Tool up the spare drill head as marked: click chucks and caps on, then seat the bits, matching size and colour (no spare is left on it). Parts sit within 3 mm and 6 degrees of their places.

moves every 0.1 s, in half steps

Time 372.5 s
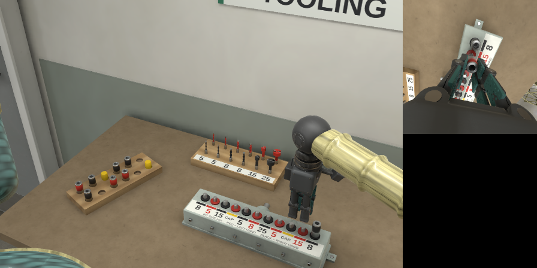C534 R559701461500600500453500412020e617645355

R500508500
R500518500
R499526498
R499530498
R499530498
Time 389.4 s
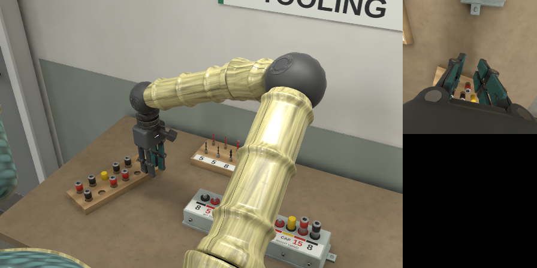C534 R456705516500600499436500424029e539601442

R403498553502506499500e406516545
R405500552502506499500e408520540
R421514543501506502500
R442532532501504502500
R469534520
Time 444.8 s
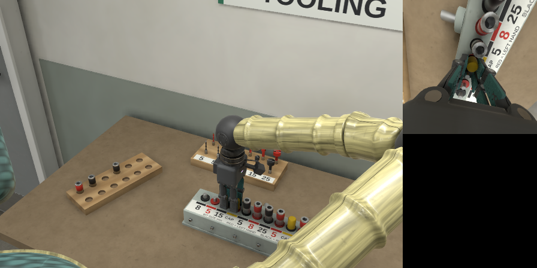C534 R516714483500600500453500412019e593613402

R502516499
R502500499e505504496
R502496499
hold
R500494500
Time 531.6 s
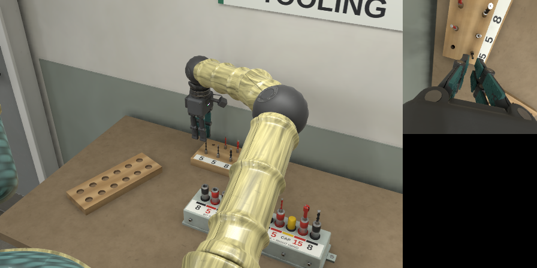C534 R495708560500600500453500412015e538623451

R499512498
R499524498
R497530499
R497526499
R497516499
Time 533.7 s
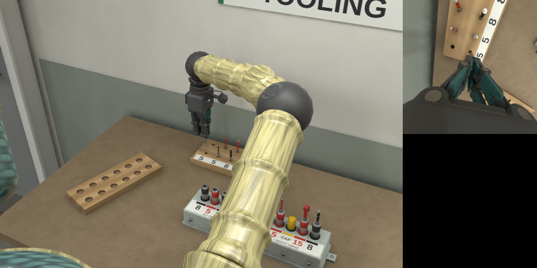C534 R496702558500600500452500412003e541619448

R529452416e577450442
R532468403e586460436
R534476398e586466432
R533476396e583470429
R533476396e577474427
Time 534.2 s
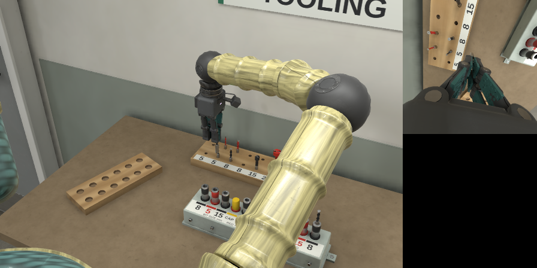C534 R503693536500600501452501412003e563607431

R533476396e575480426
R533478396e573486422
R535478395e570492421
R533476396e568498420
R533476396e567504418
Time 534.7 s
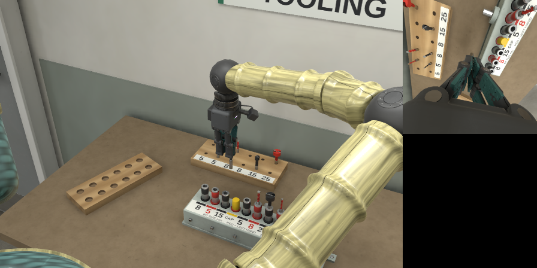C534 R514687505500600501452501412003e583604409

R532478399e563510420
R532480403e560516422
R527492416e551522432
R521504434
R512516462
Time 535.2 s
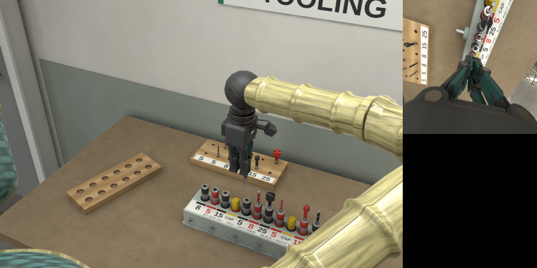C534 R521683482500600501452500412003e598608390

R504522485
R500518496
R497508499
R497502499
hold
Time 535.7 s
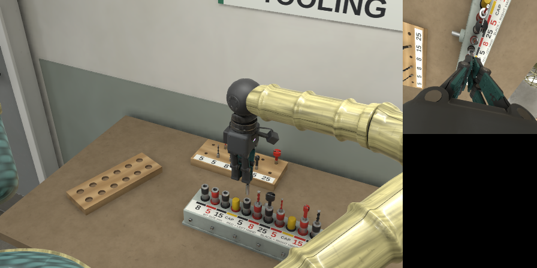C534 R522687480500600500452500412003e599610389

hold
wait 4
R500506500
R500514500
R499522498
R499526498
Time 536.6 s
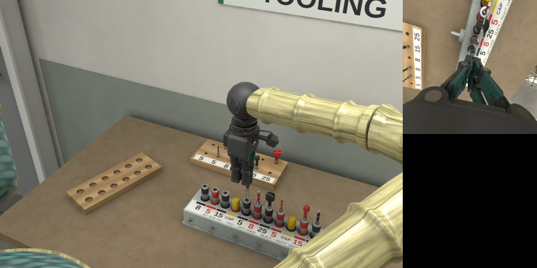C534 R522690480500600500453500412003e599610390

R499526498
R500526500
R498530501
R497534499e503516507
R500532500
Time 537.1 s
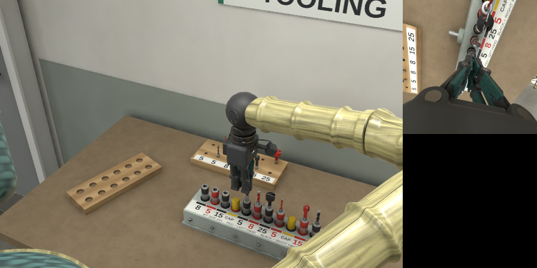C534 R522696480501600500453500412003e598612391

R500526500
R499518498
hold
R500508500
R500504500
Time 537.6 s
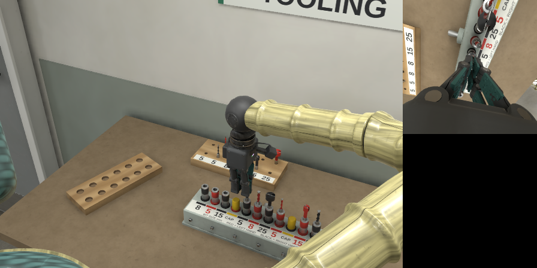C534 R522698480501600500453500412003e599613392

R500502500
hold
hold
R499502498500500500510
hold
hold
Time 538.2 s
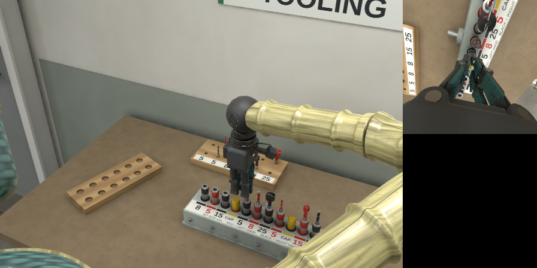C534 R522699480500600500452500412016e599613391

R498500501
R498492501
R497482499
R498462501
R499442503
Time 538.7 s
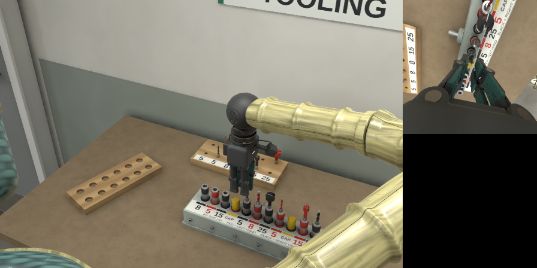C534 R522695480500600500452500412016e599612391

R504438518500500500509e495484498
R509458540e487488515
R513486564e476488535
R518514586e468492551
R521530598e463498560
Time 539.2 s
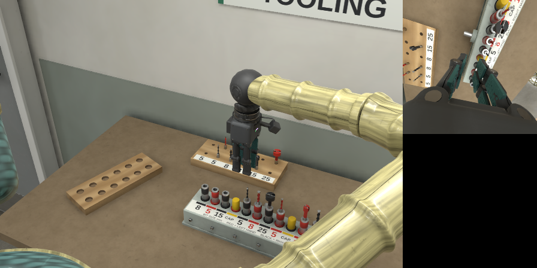C534 R525687493500600499453499412025e594608397

R520536600e457502567
R520534600e457508567
R521534602e456512565
R522536602e454518566
R522536602e451522567
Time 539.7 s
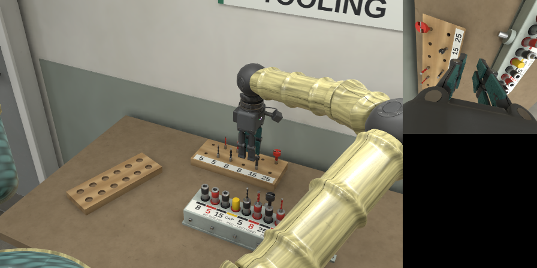C534 R530695518499600499453499412025e582611415

R521538593e453526562
R516542576e460528552
R510540552e471526539
R505534526
R501522508
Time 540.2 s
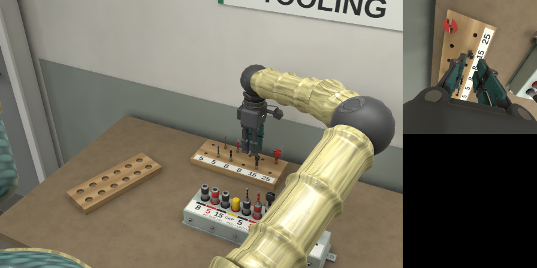C534 R535707538500600499452499412025e572617428

R499510498
hold
R497502499
hold
hold
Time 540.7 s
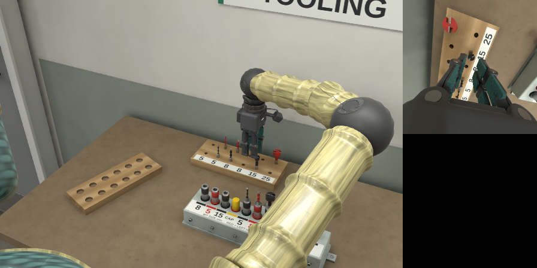C534 R535709538500600500453500412025e572618428

hold
R500504500
R501512502
R499524503
R498530501
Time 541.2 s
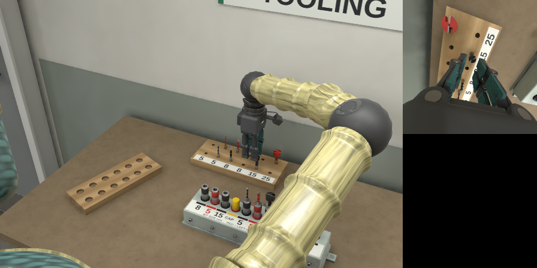C534 R535712538500600500453500412025e572619429

R499526498
R499516498
R498510501
R498506501
hold
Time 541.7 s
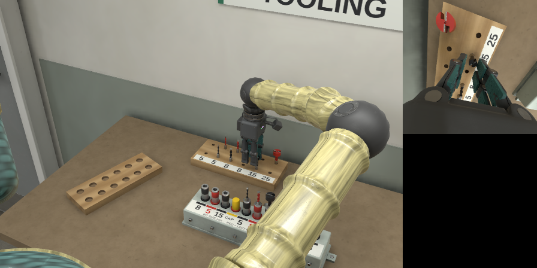C534 R535716538500600500453500412025e571621430

R499500498500500500475
hold
hold
hold
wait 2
R498488501
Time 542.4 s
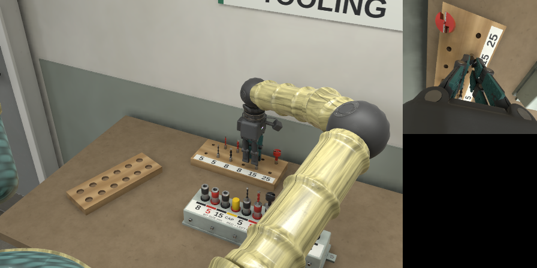C534 R535716538500600500453500412013e571621430

R498472501e504494494
R497448499e506484489
R495430493e506474484
R486422473e514464472
R473426448
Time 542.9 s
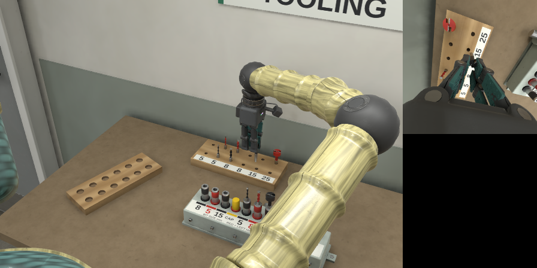C534 R533701535500600500453500412013e573615426

R463440429
R454456415
R451466408e535476450
R451468408e535482450
R451468408e530484454
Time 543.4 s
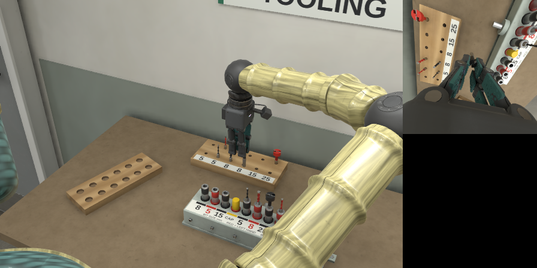C534 R521690512500600501453501412013e582607412

R449466409498500501500
R450466410
R454470413
R462484427e516492471
R472500445e513502484
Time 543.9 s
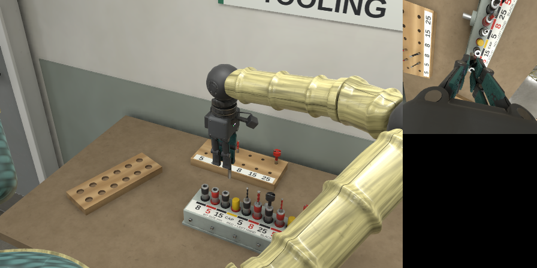C534 R510683490500600501453501412013e587602402

R482516469
R492522486
R496516495
R497508499
hold
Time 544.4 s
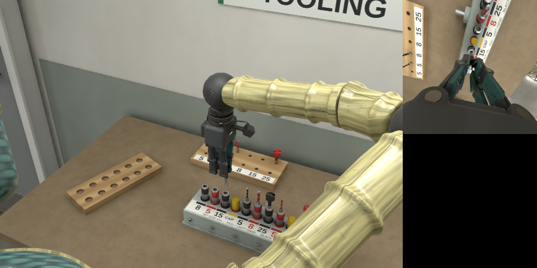C534 R508686488500600500453500412013e588603401

R500500500
hold
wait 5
R497506499
R496516500
R496524500
